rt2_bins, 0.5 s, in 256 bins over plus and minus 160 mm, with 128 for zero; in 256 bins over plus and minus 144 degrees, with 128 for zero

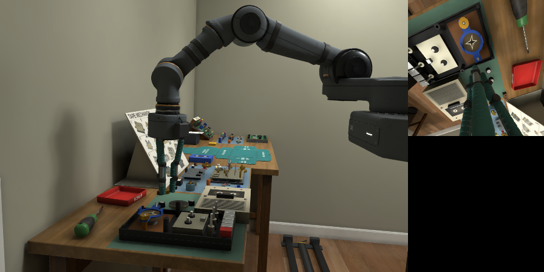R 622 -8 91, 1 0 -100, 94 35 1, 20. Base. Camera 399 845 350, 14 -98 -13, -99 -15 3

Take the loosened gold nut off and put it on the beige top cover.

0 88 70 118 128 128 81 231 128 128 128
